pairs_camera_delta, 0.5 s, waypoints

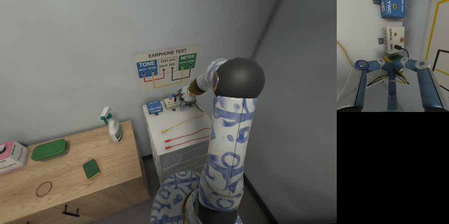R 84 -82 845, -25 16 95, 27 -93 23, 1, tips 0 -8 130, 9 3 133, -9 3 133. Base. Head -9 48. Camera 693, 0 -67 -74

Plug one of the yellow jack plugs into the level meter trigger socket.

position x=+25 y=-28 z=+39 rotation rx=+16.6 ry=+2.5 rz=-14.5 grip=-1 thumb thumb_x=+0 thumb_y=+5 thumb_z=-3 index index_x=-14 index_y=-6 index_z=-10 middle middle_x=+13 middle_y=-5 middle_z=-10 | base forward=+0 left=+0 turn_left=+0.0 | head pan=-0.2 tilt=+0.0
